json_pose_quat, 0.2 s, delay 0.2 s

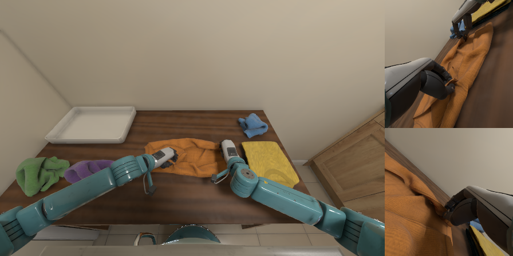R 475 -143 828, 50 1 -87, 87 0 50, 0, tips 17 44 122, 22 57 125, 4 53 124. L 412 92 821, 19 -14 -97, -76 60 -23, 0, tips 16 -44 120, 21 -58 123, 4 -58 122. Base. Head 0 49. Camera 149 0 1353, 66 0 -75, 0 -100 0
{"right": {"position": [0.475, -0.143, 0.828], "rotation": [0.181, 0.683, 0.683, 0.185], "gripper": 0.000, "thumb": [0.017, 0.044, 0.122], "index": [0.022, 0.057, 0.125], "middle": [0.004, 0.053, 0.124]}, "left": {"position": [0.412, 0.092, 0.821], "rotation": [0.053, -0.434, 0.893, -0.105], "gripper": 0.000, "thumb": [0.016, -0.044, 0.120], "index": [0.021, -0.058, 0.123], "middle": [0.004, -0.058, 0.122]}, "base": [0.000, 0.000, 0.000], "head": [-0.001, 0.849]}

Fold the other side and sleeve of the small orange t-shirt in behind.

{"right": {"thumb": [0.020, 0.074, 0.105], "index": [0.019, 0.033, 0.113], "middle": [0.005, 0.043, 0.119]}, "left": {"position": [0.408, 0.096, 0.821], "rotation": [0.080, -0.430, 0.884, -0.163], "thumb": [0.019, -0.068, 0.108], "index": [0.020, -0.040, 0.115], "middle": [0.005, -0.050, 0.119]}, "head": [0.001, 0.850]}
